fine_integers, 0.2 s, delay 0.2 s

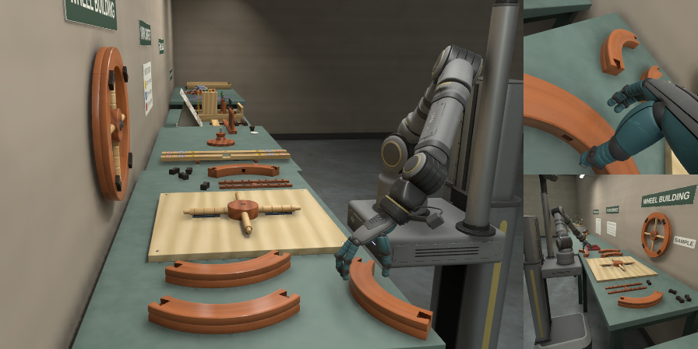R 286 361 52, 0 0 -100, 100 0 0, 67, tips 13 -1 105, 18 79 105, 4 79 105. Base. Camera 600 1163 463, -13 -96 -26, -99 13 1
28648,36075,5162,-22227,-22156,-28,6717,1273,-69,10485,1815,7895,10538,357,7921,10524,0,0,0

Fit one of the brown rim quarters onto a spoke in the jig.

28576,36206,2714,-22225,-22156,-24,3880,1285,1295,10493,1812,6191,10544,361,6192,10530,14,12,-2
